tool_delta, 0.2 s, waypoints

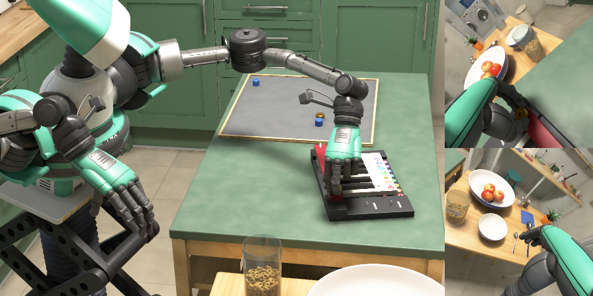R -208 696 1098, 1 100 0, 89 -1 -45, 96, tips 15 -12 123, 21 106 124, 4 106 125, -13 107 122, -28 104 102. L 216 849 1441, 0 100 1, 30 -1 95, 16, tips 17 -32 123, 23 -62 125, 5 -64 125, -10 -43 56, -22 -42 50. Base. Camera 915, -2 46 89, 100 4 0

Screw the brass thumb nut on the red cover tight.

R500500501501500501500t500500500 L497500499501500543485t497477491i499511496m500513495r500500500l500500500 B500500500
